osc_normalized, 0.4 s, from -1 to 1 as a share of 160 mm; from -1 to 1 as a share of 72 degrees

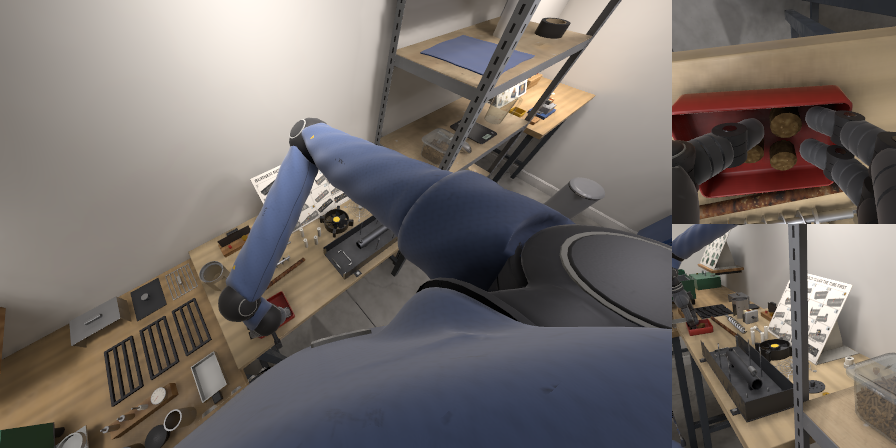R 377 115 873, 25 14 -96, -9 99 12, 33, tips 0 -29 176, 15 28 178, -15 25 178. Base. Head -24 55. Camera 123 -31 1728, 52 -23 -82, -41 -91 0

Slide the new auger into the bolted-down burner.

[0.005, 0.002, 0.132, 0.000, 0.000, 0.000, 0.56, 0.000, 0.000, 0.000, 0.000, 0.000, 0.000, 0.000, 0.006, 0.001, 0.000, 0.000, 0.000, 0.000, 0.000]
